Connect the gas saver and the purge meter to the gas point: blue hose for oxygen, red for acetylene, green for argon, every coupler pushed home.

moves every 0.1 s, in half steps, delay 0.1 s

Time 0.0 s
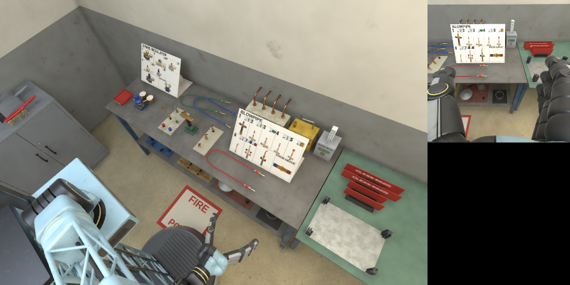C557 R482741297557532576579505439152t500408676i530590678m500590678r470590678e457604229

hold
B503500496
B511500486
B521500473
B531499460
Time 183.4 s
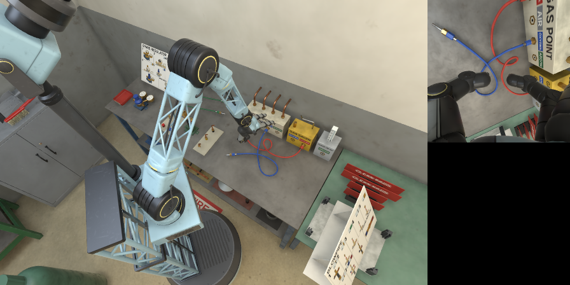C557 R513783437518596521582473551026t500474658i530625657m500524660r470624657e469610389

R490506497503536507500
R488506497505536508500
R489508498504536505500
R488510500504536505500
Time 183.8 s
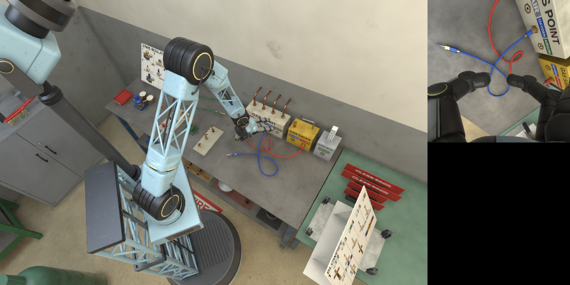C557 R511784437520596519594476525026t500474658i530625657m500524660r470624657e465610392

R486512501504536505500
R487512499504536505500
R488512497503536507500
R487512499503536507500
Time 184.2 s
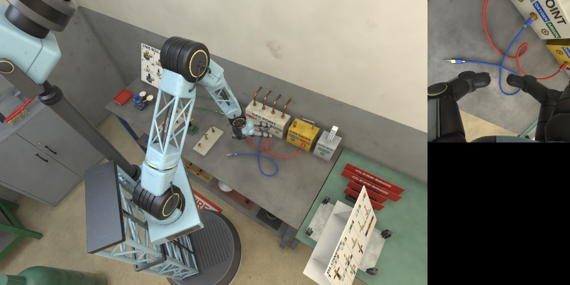C557 R509787436521596517598479498026t500474658i530625657m500524660r470624657e462612396

R487514499502538504500
R487516499502538504500
R485516498501536505500
R486516496501536505500
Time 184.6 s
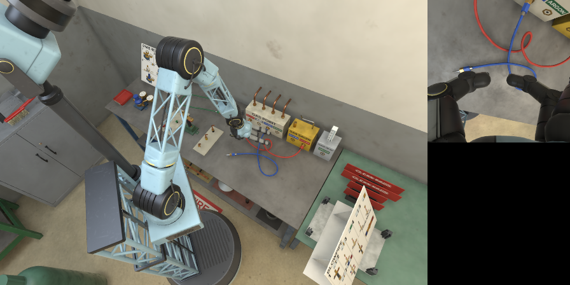C557 R505790436521597513593484467026t500474658i530625657m500524660r470624657e455615404

R483518497501536505500e455520540
R483518497501536505500e450524545
R483518497501536505500e451524543
R484520495500536504500e455526540
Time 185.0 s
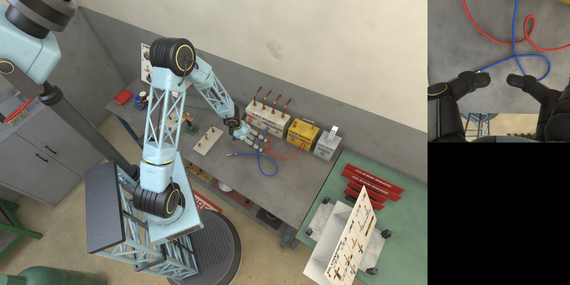C557 R502794435520598509583488445026t500474658i530625657m500524660r470624657e448619410

R484520495499536506500
R481522496500536507500
R481522496501536505500
R483524494501536505500
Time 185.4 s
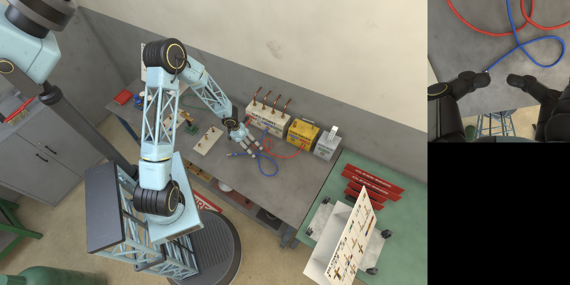C557 R499798435517598504565492424026t500474658i530625657m500524660r470624657e440624418

R480524495501536505500
R480526495503536507500
R480528495503536507500
R480530495503536507500
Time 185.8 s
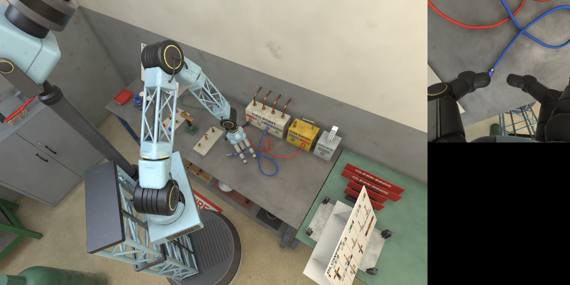C557 R494803434513599502542496409026t500474658i530625657m500524660r470624657e436630423

R476532497501536505500e489530522
R479532497502534504500e492530521
R480532498502530504500e501526517
R485528498502524501500e507520511
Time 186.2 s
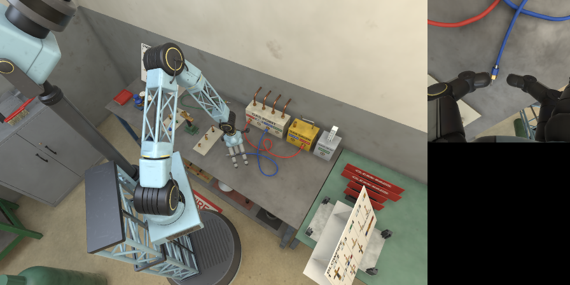C557 R489811433510600501513499401026t500474658i530625657m500524660r470624657e435637429

R488526500502518501500e505518510
R493514500e503510507
R497504501500502500500e502502501
Re501498498
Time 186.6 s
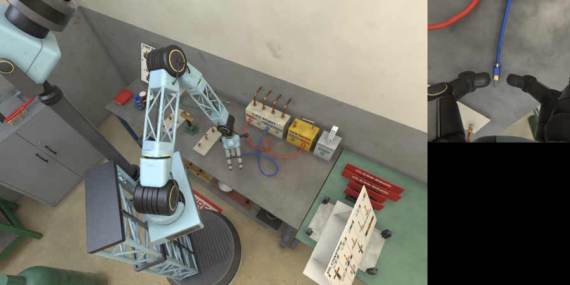C557 R487816433509600500502500400026t500474658i530625657m500524660r470624657e435639430

hold
R500502500
R504524500501502498500
R508548502500504496500e527536516
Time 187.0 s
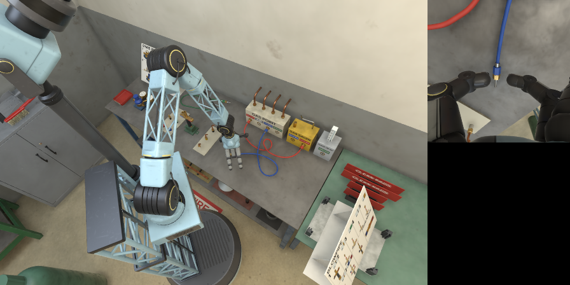C557 R487816433510600500502500400026t500474658i530625657m500524660r470624657e437641430

R510560503500504496500e521550524
R507556504e510554527
R506546501501502498500e499548525
R504534500e493536519
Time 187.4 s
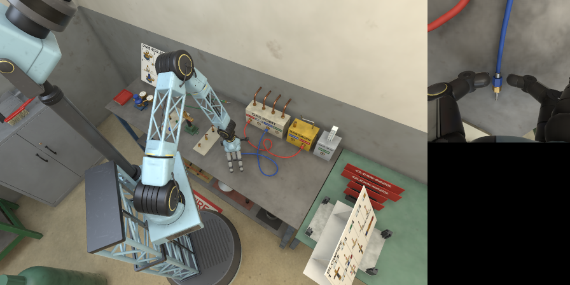C557 R489829433512599500500500400026t500474658i530625657m500524660r470624657e440652436

R503518499e493524512
Re495508504
Rr500502498
Rt500503500m500498500r500500499
